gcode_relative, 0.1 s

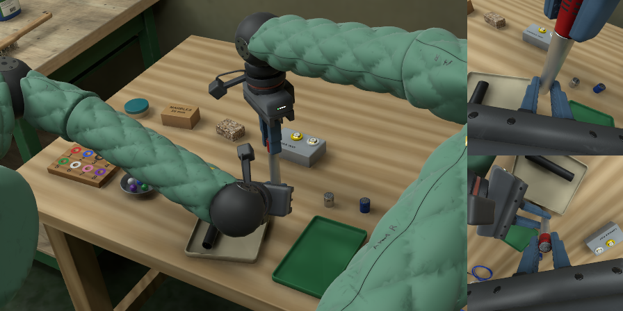R 750 110 188, 0 -1 -100, 52 85 -1, 19. L 742 106 87, 83 24 -50, 28 -96 0, 19. Camera -45 -472 900, 61 52 -60, 58 -81 -11

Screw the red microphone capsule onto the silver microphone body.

T1 G91 G1 X0.0 Y0.0 Z0.0 A-0.2 B-0.2 C-12.0 S15.4
T2 G91 G1 X0.0 Y0.0 Z0.0 A0.0 B0.0 C0.0 S0.0
